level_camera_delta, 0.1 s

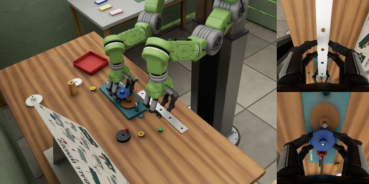R -160 890 994, 0 100 0, -77 0 -63, 51, tips 19 -32 146, 18 34 146, -18 35 146, -18 -34 146. L 4 766 750, 0 100 0, -82 0 -57, 23, tips 18 19 146, 18 -20 146, -18 -20 146, -18 19 146. Base. Camera 1780, -7 67 74, 100 10 0

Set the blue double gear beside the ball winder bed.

R501467500500500500485t499518495i501471491m501471491r501529491 L500499500500500500485t500475488i500536480m500536480r500465481 B500500500
